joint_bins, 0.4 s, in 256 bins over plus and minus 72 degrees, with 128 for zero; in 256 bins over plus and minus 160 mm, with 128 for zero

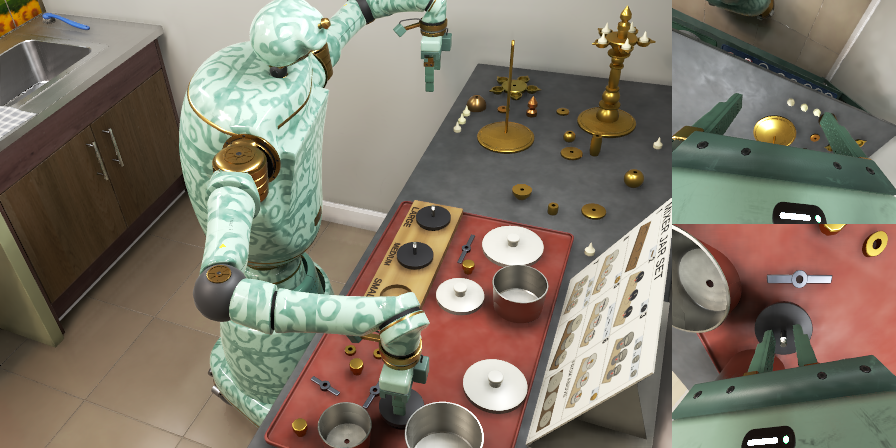R joints 97 80 -89 89 121 -103 44, 466 -529 45, -1 0 -100, 4 100 0, 26. L joints 108 83 -73 123 156 -138 95, 385 384 188, 0 0 -100, 0 100 0, 110. Torso joints 229. Base. Camera 627 -1250 1061, -25 73 -63, 96 25 -9

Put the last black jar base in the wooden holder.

128 128 128 128 128 128 128 1 128 128 128 128 128 128 128 255 128 128 128 128
